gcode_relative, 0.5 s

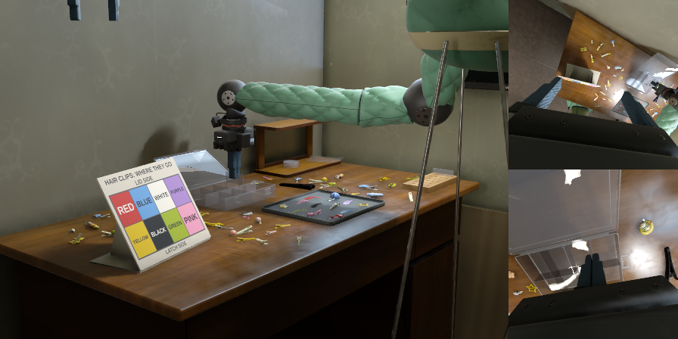R 771 -451 57, 0 0 -100, -23 -97 0, 1. L 849 -6 470, 0 0 -100, 0 -100 0, 110. Base. Camera -112 1153 450, 45 -87 -20, -89 -46 0

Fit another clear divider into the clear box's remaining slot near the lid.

T1 G91 G1 X0.1 Y1.3 Z-2.1 A0.0 B0.0 C0.0 S0.0
